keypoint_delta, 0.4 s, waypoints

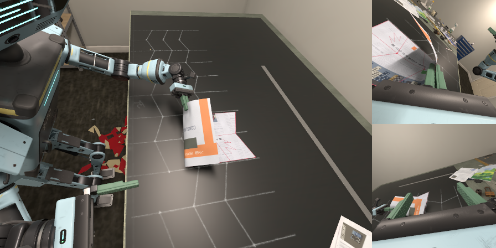R -60 360 43, 95 14 28, 27 7 -96, 110. L 59 601 532, 27 27 -92, -81 -45 -37, 2. Camera 738, 7 81 59, 100 -9 0

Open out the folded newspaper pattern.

R500500500 L478500493479510500478492491
